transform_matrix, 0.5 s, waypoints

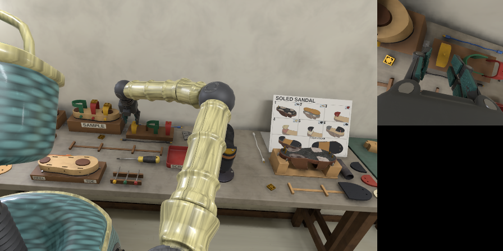R 958 -29 113, 44 -3 -90, -7 -100 0, 48. Base. Camera -153 -215 787, 84 -9 -53, -6 -100 7
matrix: 0.895 -0.073 0.439 0.958 -0.067 -0.997 -0.029 -0.029 0.440 -0.004 -0.898 0.113; gripper: 0.048
base: 0.000 0.000 0.000

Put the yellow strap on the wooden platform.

matrix: 0.897 -0.066 0.438 0.965 -0.061 -0.998 -0.026 -0.038 0.439 -0.003 -0.899 0.106
